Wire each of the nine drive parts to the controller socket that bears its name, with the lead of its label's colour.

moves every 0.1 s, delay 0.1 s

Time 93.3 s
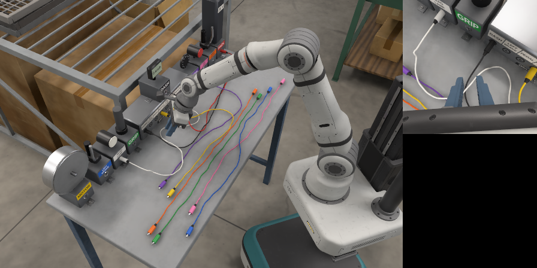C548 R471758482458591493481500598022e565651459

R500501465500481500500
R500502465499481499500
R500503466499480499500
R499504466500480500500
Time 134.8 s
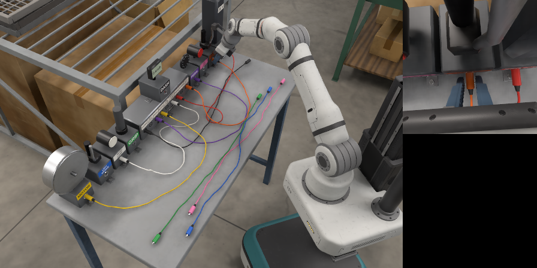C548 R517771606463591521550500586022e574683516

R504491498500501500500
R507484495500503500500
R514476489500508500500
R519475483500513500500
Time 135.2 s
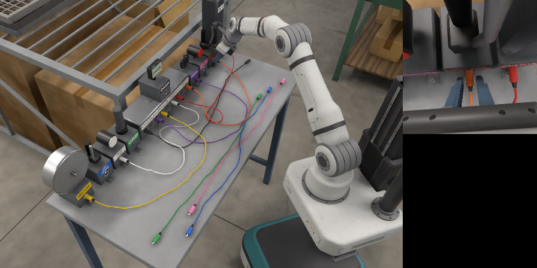C548 R518768605464591522552500586022e576680515

R522479478500516500500
R522487475500518500500
R521494475500519500500
R521495475500519500500
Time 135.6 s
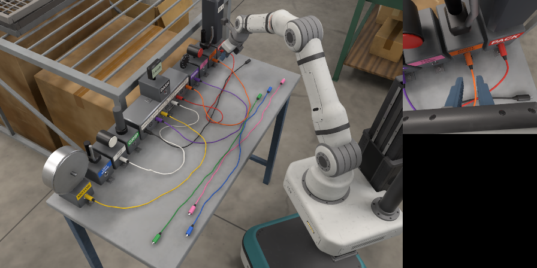C548 R527760597469590529568500573022e580667505

R521496475500519500500
R520496474499519500500
R520497474499519500500
R520498474500519500500
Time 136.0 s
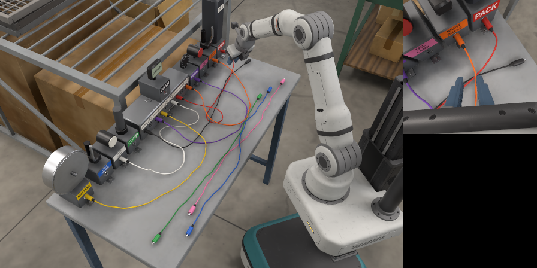C548 R535759587478590536586500552022e583658495

R520499474500519500500
R519500473500519500500
R519501473499519500500
R518502473499519500500
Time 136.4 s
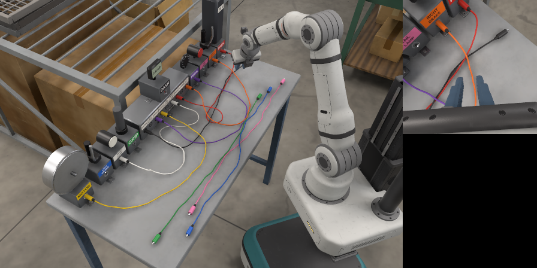C548 R544758576488590541596500527022e586652486

R518502473499519500500
R518503472499519500500
R518504472500520500500
R517506472500520500500
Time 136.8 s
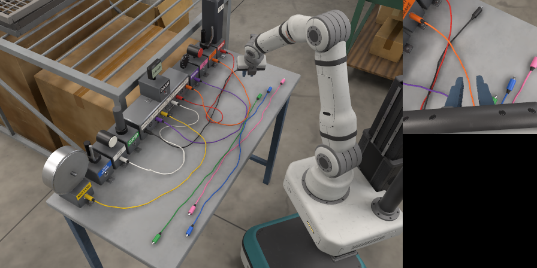C548 R551759565499591542600500501022e588648478

R517506473500519500500
R517507474499519500500
R516510479499518500500
R513515486499517500500
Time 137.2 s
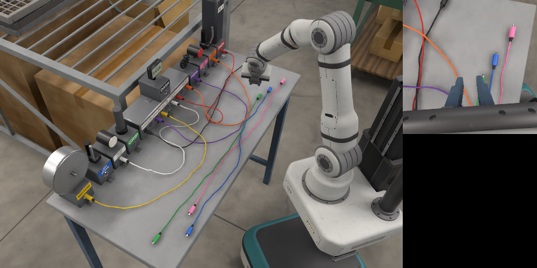C548 R558761554511590541597500475022e589646473

R510517495500513500500
R506516501500509500500
R503510502500505500500
hold
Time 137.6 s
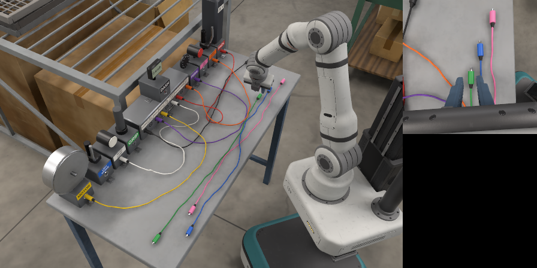C548 R563768551518591538590500457022e587647476

hold
hold
hold
R500506502500502500500
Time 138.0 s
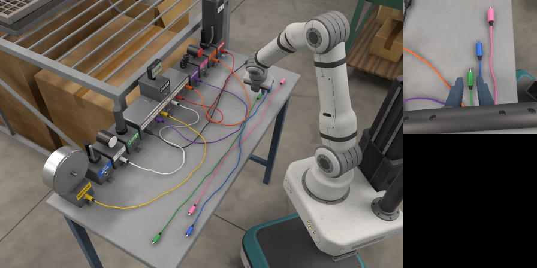C548 R563769551519591538589500455022e586648477

R501511503500504500500
R501514503
R500512502500502500500
R500510501500502500500
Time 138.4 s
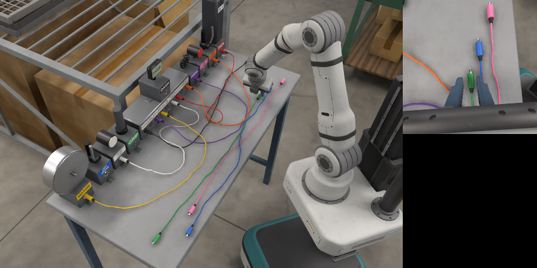C548 R563773552520591537588500452022e585650480

R500510500
R500509500
R500507500
R500504500
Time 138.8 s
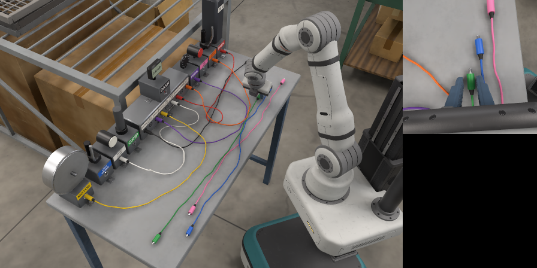C548 R563777553521591537587500450022e583651482

hold
hold
R500500500500500500478
hold
hold
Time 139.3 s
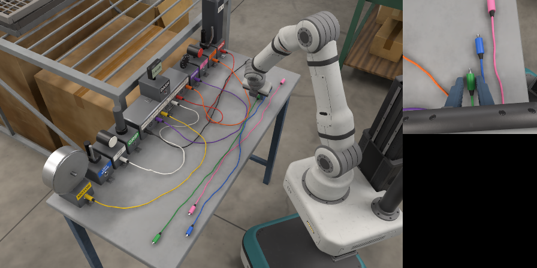C548 R563777553521591537587500450022e582652483

hold
hold
hold
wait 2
R500492500500498500500
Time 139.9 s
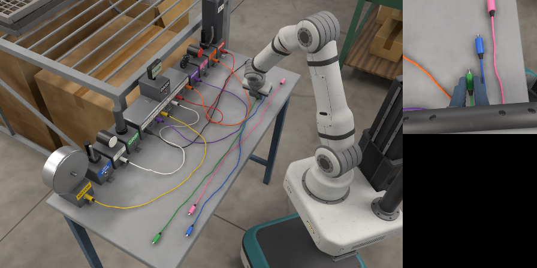C548 R563777553521591537587500450012e582652483

R500481500500495500500
R497468501500490500500
R492461502500487500500
R484463505500484500500
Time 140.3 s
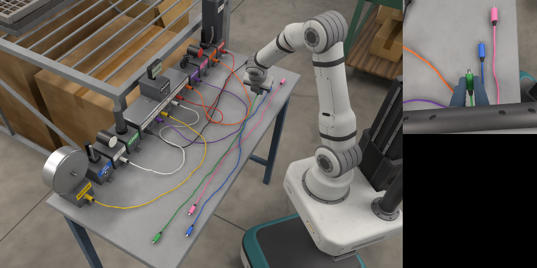C548 R562769553517591539591500459012e586649478

R476471506500482500500
R469479508500481500500
R466485508500481500500
R465488508500481500500
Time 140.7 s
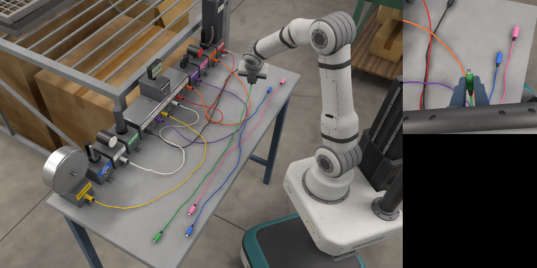C548 R552757555507591541598500483012e589646472

R465489507500481500500
R465491505500481500500
R466493503500481500500
R467496501500481500500
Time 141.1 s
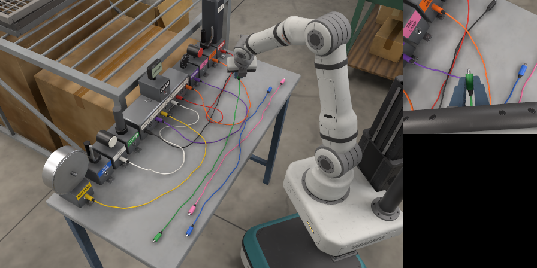C548 R538753557496591542600499510012e586647473

R467497498500481501500
R467500495500481501500
R468502493501481500500
R468505490501481500500
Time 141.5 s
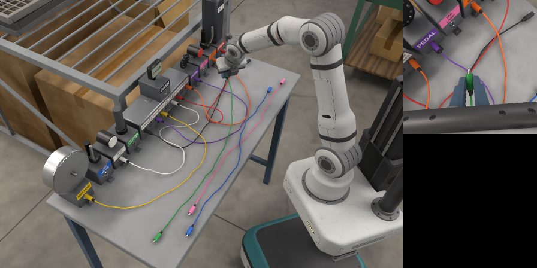C548 R524753556485591539593500536012e583648474

R468507487500481500500
R469510485499481500500
R469512484500481500500
R470513483500481500500
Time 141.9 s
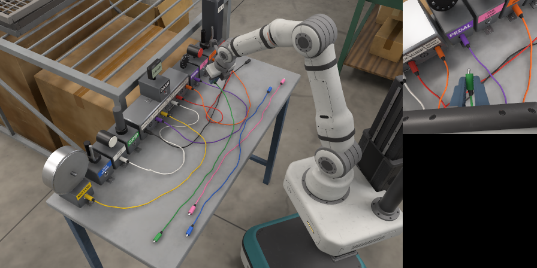C548 R511756551476591534581500559012e578650475

R470513482500481501500
R470513484500482501500
R471515488500483500500
R474516494500486500500
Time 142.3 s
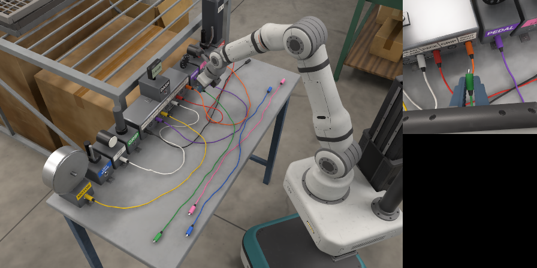C548 R499761544467591527563500578012e573653477

R477516500500489500500
R482515504500493500500
R486512506500495500500
R492507504
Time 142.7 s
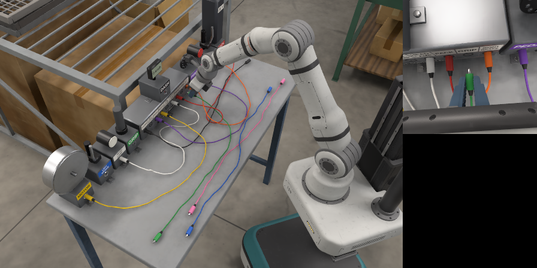C548 R490768544464591522551500586012e566658481

hold
hold
hold
R496501504
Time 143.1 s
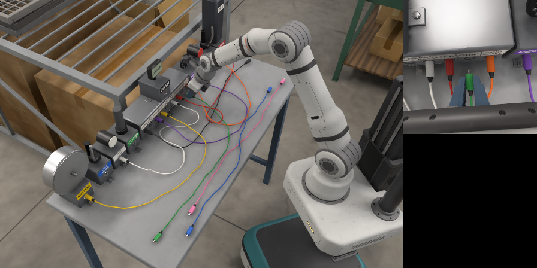C548 R489769545464591521550500587012e564660483

R492501507
R491501507
R493500505
R494499504
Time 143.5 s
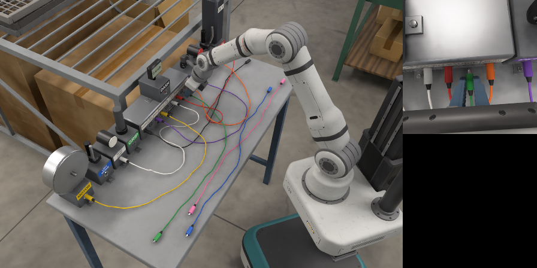C548 R486769547464591521550500587012e563662484

R494500504
R494500504
R493500504
R491500505
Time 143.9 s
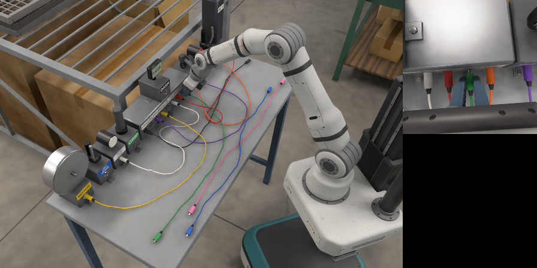C548 R485769548465591520550500587012e561663485

R490501506
R490501507
R489501507
R493501504
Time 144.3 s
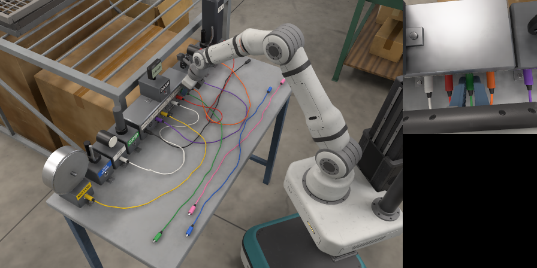C548 R483769549465591520550500587012e560664486

R497501502
R499501501
R501501500
hold
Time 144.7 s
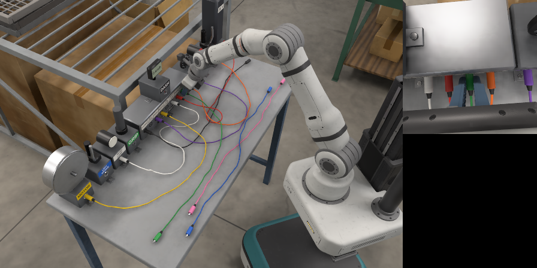C548 R483769549464591521550500587012e561664486

hold
R502501499
R502501499500500500510
hold
hold
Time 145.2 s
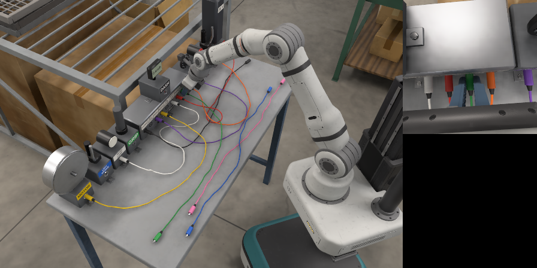C548 R483769549463590521550500587012e561663485

hold
R501498500
R503492498500501500500
R508484497500503500500
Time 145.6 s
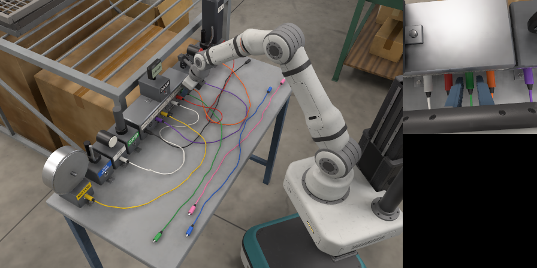C548 R484769549463591521550500587022e561663485

R518477495500507500500
R528475496500511500500
R535480500500515500500
R539489504499518500500
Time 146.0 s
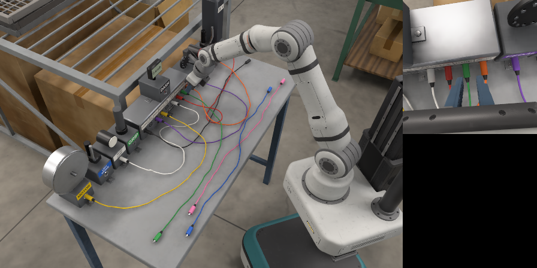C548 R490761547465591525558500582022e567657481

R541496506499519500500
R542498506500519500500
R541498506500518500500
R541498506500519500500
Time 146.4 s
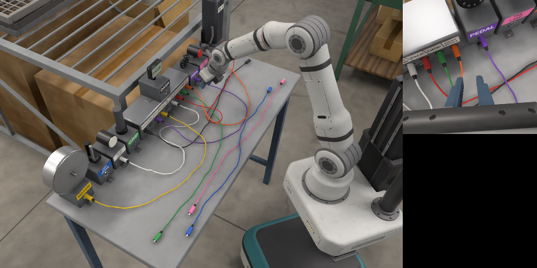C548 R507758549472591532576500564022e575652477

R541498507500519499500
R541499506500519499500
R541500506500519500500
R542501506500519500500
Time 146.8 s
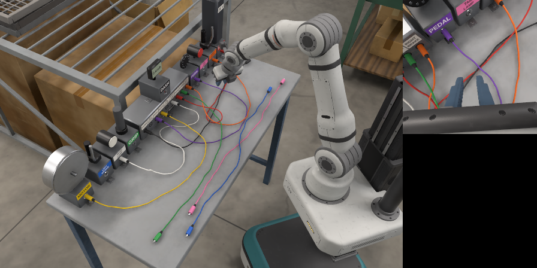C548 R523758552482591538591500542022e582648474

R542501507500519500500
R541502507499519499500
R541503507499519499500
R541503506500519500500
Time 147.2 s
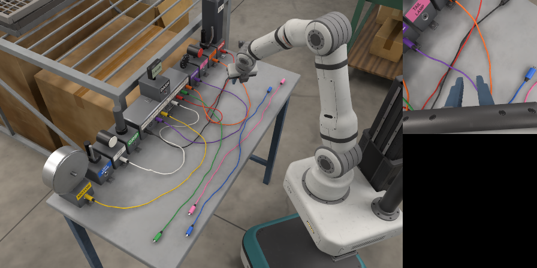C548 R540758555493591541599500517022e587646473

R541504506500519500500
R541505506500519500500
R541506507500519499500
R540506507500518499500
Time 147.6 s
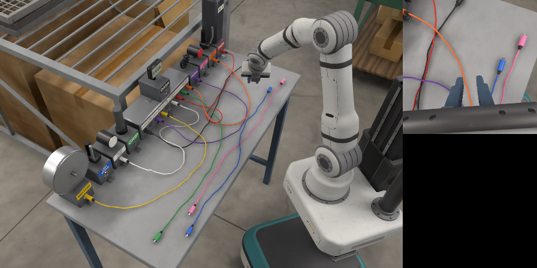C548 R557760557504591542599501490022e591646473

R537510507500518500500
R531515508500516500500
R520517509500512500500
R510516508500508499500
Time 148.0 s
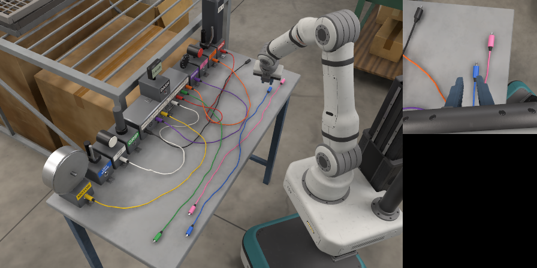C548 R572764560514591539594500466022e593647477

R503510505
R501504502500502500500
hold
hold
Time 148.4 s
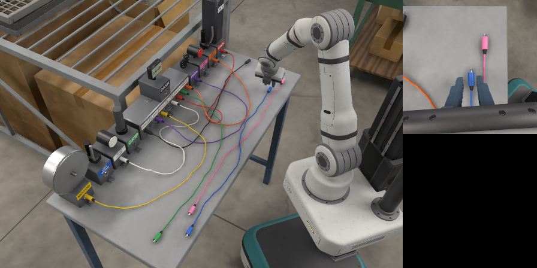C548 R575769563517591538591500458022e591649482

R501506500500501500500
R502512500500503500500
R502514500500503500500
R501512500500502500500
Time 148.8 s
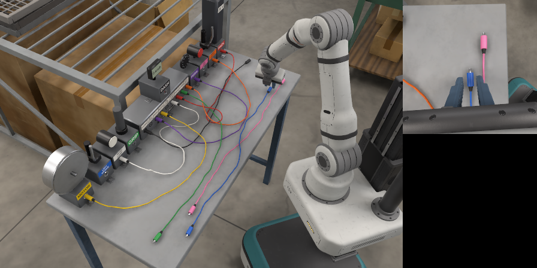C548 R575771563518591538590500457022e591650483

R500510500
R500509500500501500500
R500508500
R500508500
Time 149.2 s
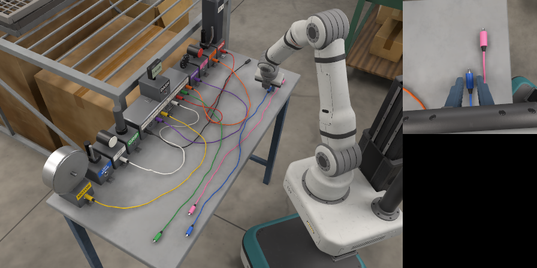C548 R576775563519591537589500455022e589652486

R500505500
hold
R500500500500500500477
hold
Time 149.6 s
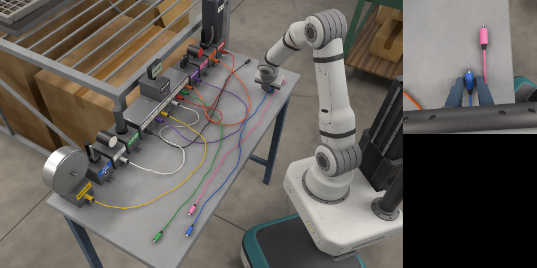C548 R576777563519591537589500454022e589653488

R500500500
hold
hold
hold
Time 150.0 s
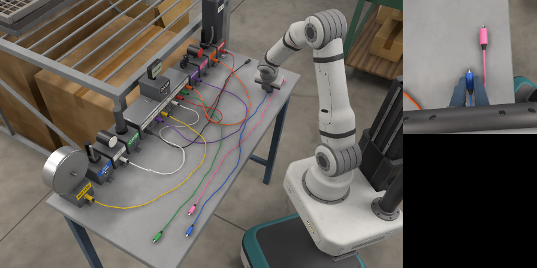C548 R576777563519591537589500454012e589653488

R500491500500499500500
R499480500500497500500
R495465500500494500500
R488459499500491500500
R472461497500487500500
